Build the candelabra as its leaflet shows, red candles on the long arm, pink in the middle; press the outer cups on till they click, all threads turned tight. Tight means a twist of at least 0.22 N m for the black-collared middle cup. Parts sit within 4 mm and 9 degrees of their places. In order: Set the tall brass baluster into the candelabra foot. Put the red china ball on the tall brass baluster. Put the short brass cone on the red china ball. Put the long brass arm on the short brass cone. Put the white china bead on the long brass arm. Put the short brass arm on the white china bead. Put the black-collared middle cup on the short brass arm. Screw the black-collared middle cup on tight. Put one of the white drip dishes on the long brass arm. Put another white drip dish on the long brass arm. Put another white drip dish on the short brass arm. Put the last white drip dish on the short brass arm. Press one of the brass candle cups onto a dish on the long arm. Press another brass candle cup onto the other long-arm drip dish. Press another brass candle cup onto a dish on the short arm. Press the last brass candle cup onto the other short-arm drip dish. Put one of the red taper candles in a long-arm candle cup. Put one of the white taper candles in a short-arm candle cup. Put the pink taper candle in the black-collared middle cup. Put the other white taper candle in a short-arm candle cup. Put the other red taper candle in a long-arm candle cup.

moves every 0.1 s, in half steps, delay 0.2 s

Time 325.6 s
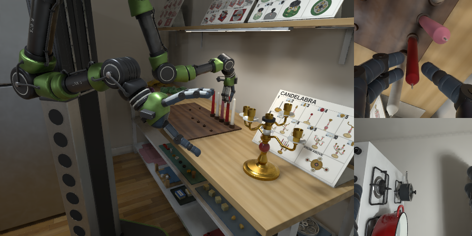C520 R513548368589514457513401494126t500425646i512574647m488574647e388535427 L578593567500600500568500574018t500518646i512482646m488482647e485544523

Lt500495500i500505500m500505500
Lt500494500i500505500m500505500
Lt500500499i500505500m500501500
Lt500501499i500505500m500500499
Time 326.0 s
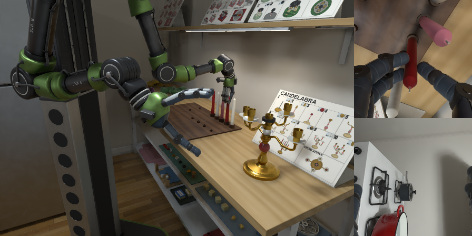C520 R513548368589514457513401494126t500425646i512574647m488574647e388535427 L578593567500600500568500574008t500513646i512488647m488486647e485544523

Lt500495498i500502499m500505498
Lt500490497i500502498m500507498
Lt500489497i500502498m500507498
L498496498t500491497i500504498
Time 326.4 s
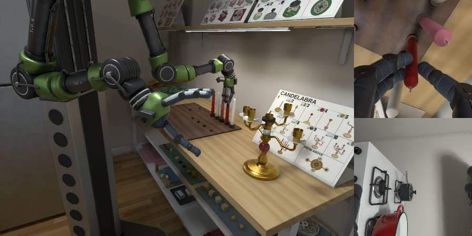C520 R513548368589514457513401494126t500425646i512574647m488574647e388535427 L578593567500600500568500574007t500513646i512491647m488487647e485544523

L498488498m500508497
L498478500t500493497m500509497
L498470500
L498466500
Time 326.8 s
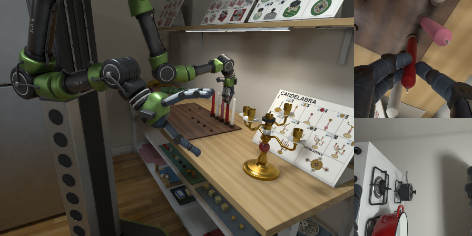C520 R513548368589514457513401494126t500425646i512574647m488574647e388535427 L578592567500600500568500574005t500511646i512490646m488487647e485544523

L498466498t500492497i500505498
L498468498
L496478498
L498486500m500510496
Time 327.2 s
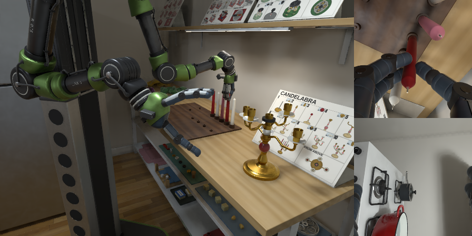C520 R513548368589514457513401494126t500425646i512574647m488574647e388535427 L578587567500600500568500574005t500511646i512490646m488487647e486544523

hold
Lt500491496i500505498
hold
hold
